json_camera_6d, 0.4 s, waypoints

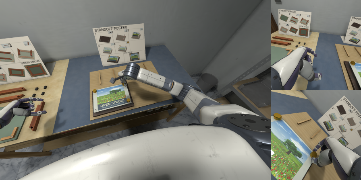R -84 -50 655, 0 56 83, -52 -71 48, 11, tips 12 28 125, 19 62 126, 6 45 69, -10 42 62, -21 41 56. L -485 85 466, 48 8 87, 66 63 -42, 38, tips 11 -9 124, 21 -88 125, 5 -36 72, -9 -34 63, -20 -35 59. Base. Head -15 56. Camera 584, 0 -56 -83
{"right": {"position": [-0.084, -0.050, 0.655], "rotation": [-0.855, 0.429, -0.291, -0.519, -0.709, 0.477], "gripper": 0.011, "thumb": [0.012, 0.028, 0.125], "index": [0.019, 0.062, 0.126], "middle": [0.006, 0.045, 0.069], "ring": [-0.010, 0.042, 0.062], "little": [-0.021, 0.041, 0.056]}, "left": {"position": [-0.485, 0.085, 0.466], "rotation": [0.577, -0.777, -0.253, 0.658, 0.625, -0.419], "gripper": 0.038, "thumb": [0.011, -0.009, 0.124], "index": [0.021, -0.088, 0.125], "middle": [0.005, -0.036, 0.072], "ring": [-0.009, -0.034, 0.063], "little": [-0.020, -0.035, 0.059]}, "base": [0.000, 0.000, 0.000], "head": [-0.262, 0.979]}

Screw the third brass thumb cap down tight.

{"right": {"position": [-0.084, -0.050, 0.655], "rotation": [-0.855, 0.429, -0.291, -0.518, -0.709, 0.478], "gripper": 0.016, "thumb": [0.017, 0.023, 0.125], "index": [0.016, 0.067, 0.126], "middle": [0.006, 0.045, 0.068], "ring": [-0.010, 0.041, 0.062], "little": [-0.021, 0.041, 0.055]}, "left": {"position": [-0.485, 0.085, 0.466], "rotation": [0.577, -0.777, -0.253, 0.658, 0.625, -0.419], "gripper": 0.037, "thumb": [0.011, -0.009, 0.124], "index": [0.022, -0.087, 0.125], "middle": [0.005, -0.036, 0.072], "ring": [-0.009, -0.034, 0.064], "little": [-0.020, -0.035, 0.059]}, "base": [0.000, 0.000, 0.000], "head": [-0.263, 0.979]}
